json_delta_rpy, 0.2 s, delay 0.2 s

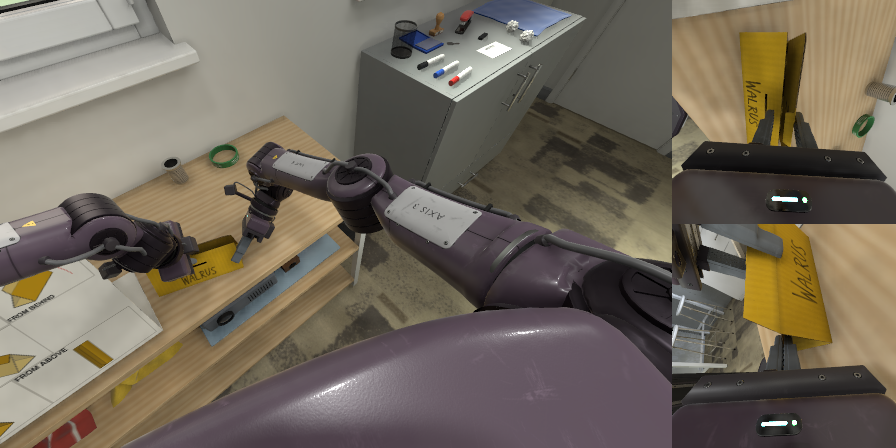R 508 83 27, -42 71 -57, 81 0 -59, 1. L 527 178 75, 44 0 -90, 90 1 44, 28. Base. Camera 122 -25 650, 51 -21 -83, -38 -93 0

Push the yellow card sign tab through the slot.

{"right": {"position": {"x": -0.6, "y": 0.5, "z": 0.1}, "rotation": {"roll": 0.3, "pitch": -0.9, "yaw": 0.1}, "grip": 0.00}, "left": {"position": {"x": 8.3, "y": 0.0, "z": 2.4}, "rotation": {"roll": 0.2, "pitch": 2.0, "yaw": 0.0}, "grip": 0.28}}
